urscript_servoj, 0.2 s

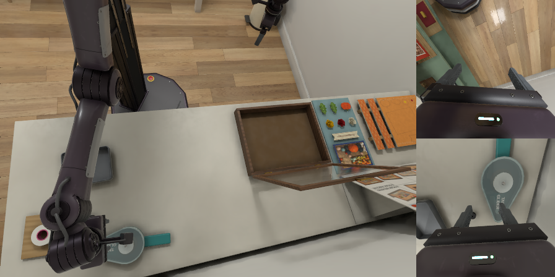R joints 6 25 75 63 -23 -89 98, 218 -709 74, 0 0 -100, 48 -88 0, 62. L joints 6 1 10 84 -5 -90 -5, 481 286 48, 0 0 -100, 0 100 0, 110. Torso joints 871. Base. Camera 365 -578 777, 6 35 -94, 94 31 17
servoj([0.1104, 0.4426, 1.3108, 1.0969, -0.4015, -1.5521, 1.7034]) # right
rq_move(112) # right
servoj([0.1115, 0.0183, 0.1667, 1.4623, -0.0890, -1.5747, -0.0787]) # left
rq_move(0) # left
set_torso([0.871])
set_base([0.000, 0.000, 0.0000])

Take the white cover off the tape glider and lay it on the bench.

servoj([0.1709, 0.4864, 1.2075, 1.0152, -0.2111, -1.5287, 1.8860]) # right
servoj([0.1096, 0.0174, 0.1687, 1.4645, -0.0897, -1.5750, -0.0798]) # left
set_base([0.000, 0.000, -0.0001])
